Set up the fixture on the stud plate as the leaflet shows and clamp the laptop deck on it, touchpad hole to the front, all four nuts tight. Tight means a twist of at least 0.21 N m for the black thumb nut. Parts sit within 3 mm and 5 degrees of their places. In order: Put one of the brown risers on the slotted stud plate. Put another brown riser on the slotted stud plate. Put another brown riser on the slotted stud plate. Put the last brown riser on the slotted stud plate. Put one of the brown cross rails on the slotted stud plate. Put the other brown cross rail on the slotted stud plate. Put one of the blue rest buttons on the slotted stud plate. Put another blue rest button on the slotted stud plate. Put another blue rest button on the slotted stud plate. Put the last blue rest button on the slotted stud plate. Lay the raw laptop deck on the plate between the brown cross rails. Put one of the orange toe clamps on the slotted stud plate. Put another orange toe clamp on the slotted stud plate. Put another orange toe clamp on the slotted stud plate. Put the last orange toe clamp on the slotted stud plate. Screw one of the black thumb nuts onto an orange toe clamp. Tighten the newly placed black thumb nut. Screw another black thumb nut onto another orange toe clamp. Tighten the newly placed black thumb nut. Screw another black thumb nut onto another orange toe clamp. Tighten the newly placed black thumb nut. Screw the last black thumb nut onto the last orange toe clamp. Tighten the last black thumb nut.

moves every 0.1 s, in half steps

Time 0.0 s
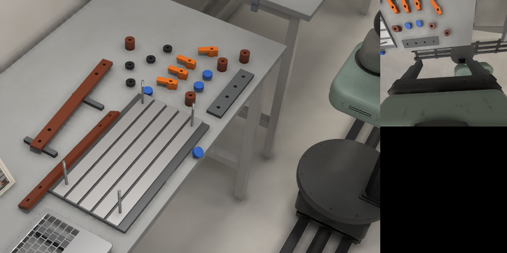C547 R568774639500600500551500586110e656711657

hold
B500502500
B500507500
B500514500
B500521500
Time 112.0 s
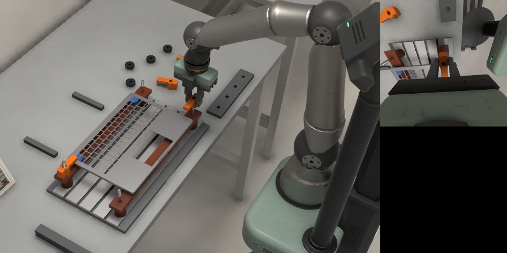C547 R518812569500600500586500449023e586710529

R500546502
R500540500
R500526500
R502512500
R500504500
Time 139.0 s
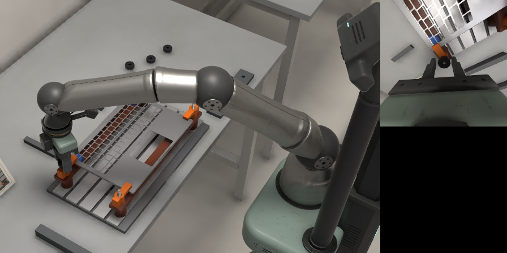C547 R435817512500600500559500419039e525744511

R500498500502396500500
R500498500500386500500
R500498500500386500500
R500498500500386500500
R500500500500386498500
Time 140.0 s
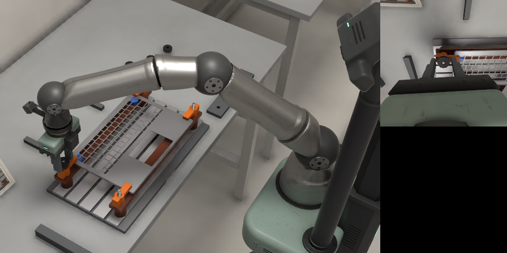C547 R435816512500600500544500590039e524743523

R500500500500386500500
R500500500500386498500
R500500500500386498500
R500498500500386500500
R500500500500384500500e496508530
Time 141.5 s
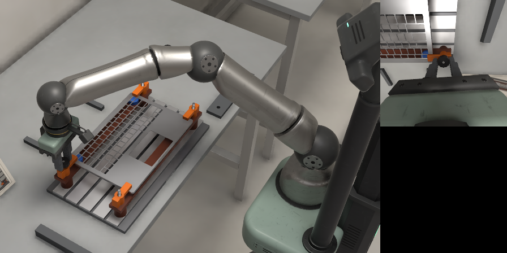C547 R435816512500600500458500409029e521749540

hold
R500500500500528500492
R502500500500574500500
R500500500500606500500
R500500500500614500500
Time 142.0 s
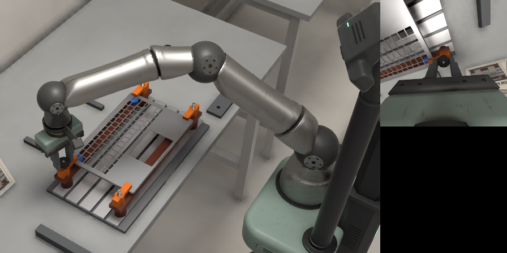C547 R435816512500600500421500439028e522748537

R500500500500614500500
R500500500500614500500
R500500500500616500500
R500500500500616500500
R500500500500614500500
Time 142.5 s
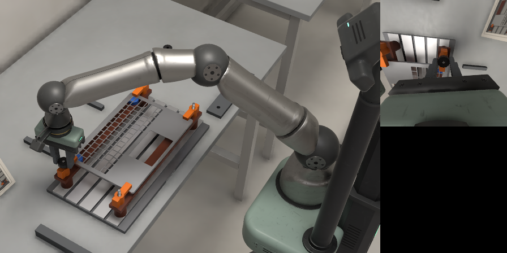C547 R436816512500600500410500543028e523745531

R498500500500614500500
R498500500500616500500e502496484
R498500500500616500500
R498500501500614500500
R498500501500614500500
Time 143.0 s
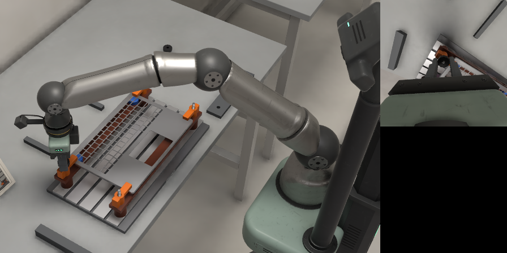C547 R436816512500600500487500599028e524744526

R498500501500614500500
R498500501500614500500
R498500501502614500500
R498500501502616500500
R499500504500616500500
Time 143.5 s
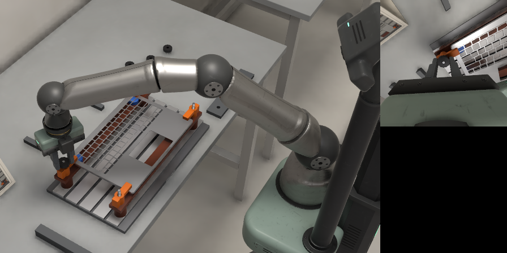C547 R436816511500600500589500547028e525743519

R499500504500614500500
R499500504502614500500
R499500504502616500500
R499500504500616500500
R500500502500614498500
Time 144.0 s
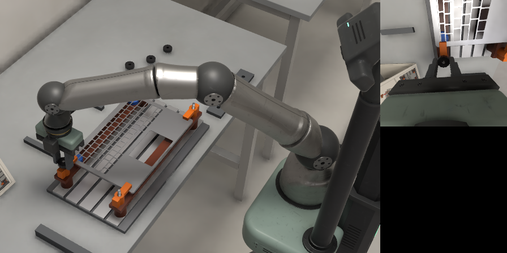C547 R435816512500600499581500442028e525743513

R501500502500588498500
R501500502502542500500
hold
hold
R501500502500500498510
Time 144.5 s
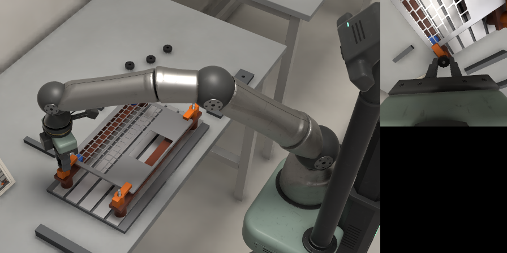C547 R435816512499600500552500414028e525743511

hold
hold
hold
R500500500500490500500
R500500500500450500500
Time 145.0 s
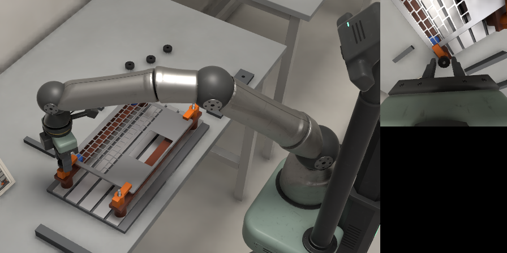C547 R436816512500600500554500416038e525744511

R500500500500408500500
R500500500500388500500
R500500500500386500500
R500500500500386500500
R500500500500386500500
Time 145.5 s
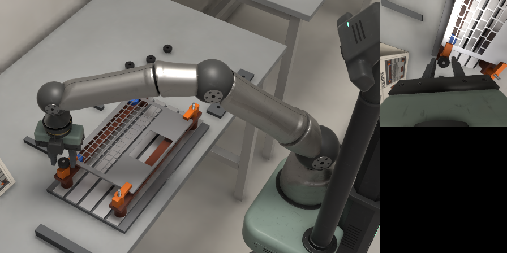C547 R436816512500600500600500500038e525743516

R500500500500386500500
R500500500500386500500
R500500500500384500500
R500500500500384500500
R500502502500386500500
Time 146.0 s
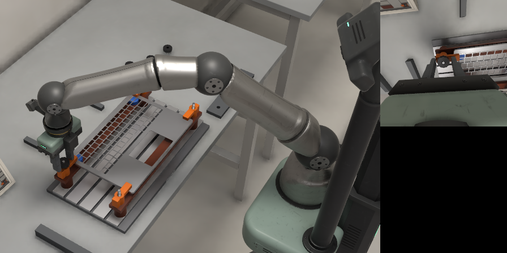C547 R436816512499600500544500590038e525743522

R500502500500386498500
R500500500500386498500
R500500500500386500500
R500500500500386500500e496508530
R500500500500384500500
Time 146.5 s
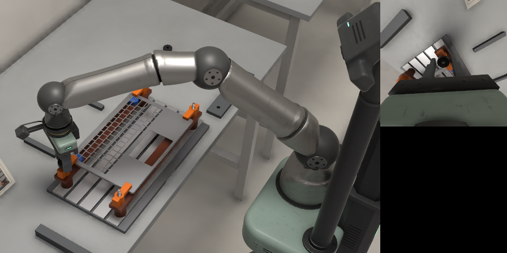C547 R436816512500600500440500580038e523745529

R500500502500386500500
R500500500500386500500
R500500498500386500500
R500500500500386500500
R500500500500384500500
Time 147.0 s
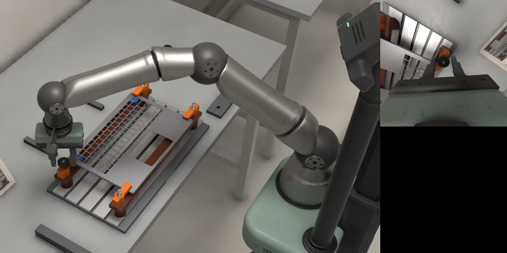C547 R436816512500600500402500482038e522747535

R500500500500384500500
R500500500500386500500
R500500500500394500485
R500500500500434500500
R500500500500478500500
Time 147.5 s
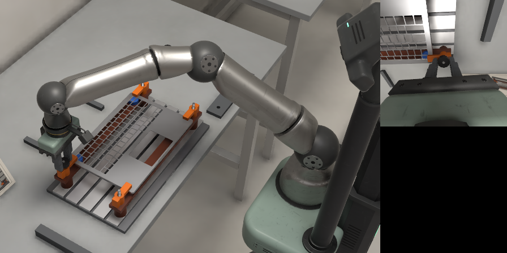C547 R435816512500600500457500410029e521749540

hold
R500500500500508500492
R500500500500550500500
R500500500500594500500
R500500500500612500500
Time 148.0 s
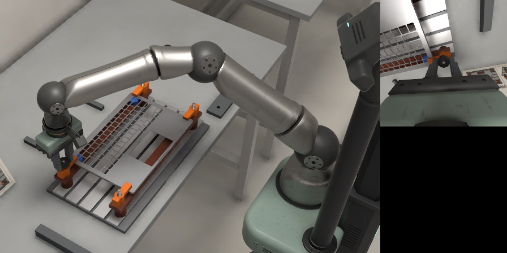C547 R435816512500600500428500431029e522748538

R500500500500614500500
R500500500500614500500
R500500500500614500500
R500500500500614500500
R500500500500614500500
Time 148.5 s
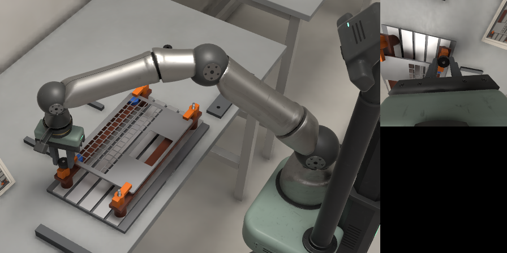C547 R436816512500600500406500533029e523745532

R500500500500616500500
R500500500500616500500
R500500502500614500500e502498486
R498500501500614500500
R498500501500616500500
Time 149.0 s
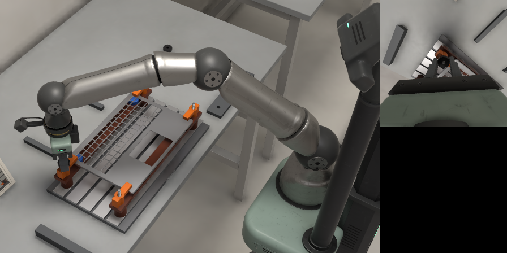C547 R436816512500600500487500599029e524744526

R498500501500616500500
R498500501500614500500
R500500502500614500500
R500500502502616500500
R500500502502616500500
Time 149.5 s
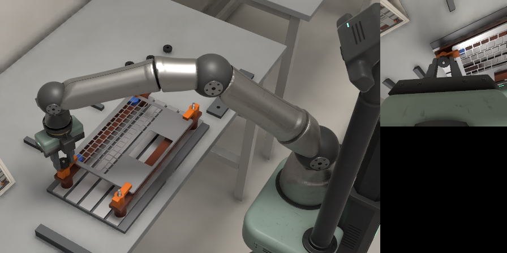C547 R436816512500600500583500556029e525743520

R500500502500614500500
R500500502500614500500
R500500502500614500500
R500500502500614498500
R500500502500616498500
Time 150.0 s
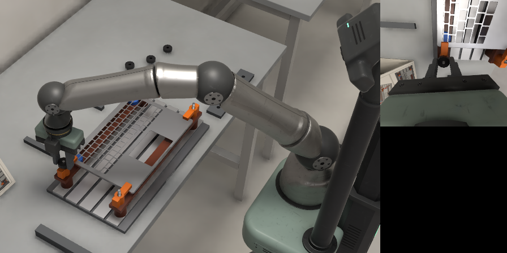C547 R436816512500600499587500451029e525743514

R500500502502608499500
R500500502502566500500
R500500502500522500500
hold
hold
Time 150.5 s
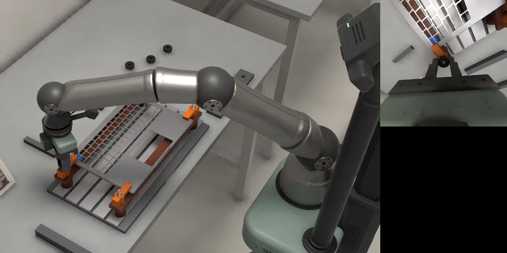C547 R435816512500600500551500414029e525744511

R500500502500498500510
hold
hold
hold
R500500498500474500500
